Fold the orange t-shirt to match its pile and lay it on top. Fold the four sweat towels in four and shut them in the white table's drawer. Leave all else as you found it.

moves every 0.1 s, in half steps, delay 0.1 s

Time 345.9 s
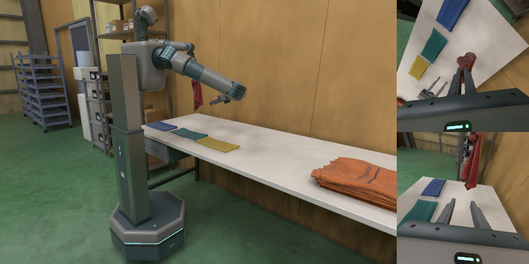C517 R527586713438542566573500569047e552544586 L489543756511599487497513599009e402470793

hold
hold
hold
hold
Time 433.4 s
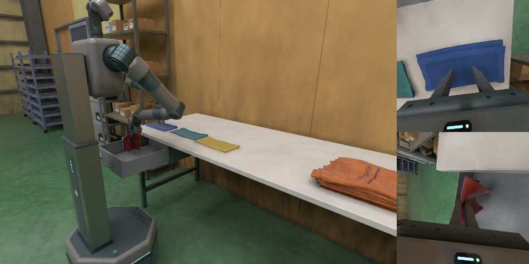C517 R367643684458573554553568450009e464575601 L418634738500600499430500572058e339535736

hold
hold
hold
hold
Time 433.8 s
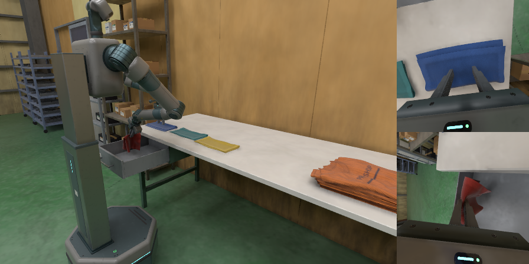C517 R367643684458573554553568450009e464575601 L418634738500600499430500572058e339535736

R497478497503498500500
R496458499504498501500e513484513
R490434502506498503500e514478517
R485424507506500506500e513476521
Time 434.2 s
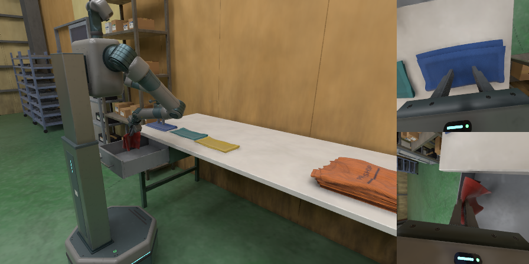C517 R366639684458572555553569451009e464574602 L418634738500600499430500572058e339535736

R478420517507500507500
R469424526509500508500
R459434536509498508500
R453446543507498507500e469488543
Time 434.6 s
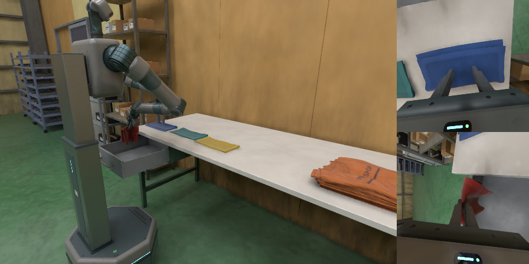C517 R362627687455569557551572453009e465571605 L418634738500600499430500572058e339535736

R447462552506500506500e460488550
R443476556507500504500
R441490557
R444502557504500504500e441500543
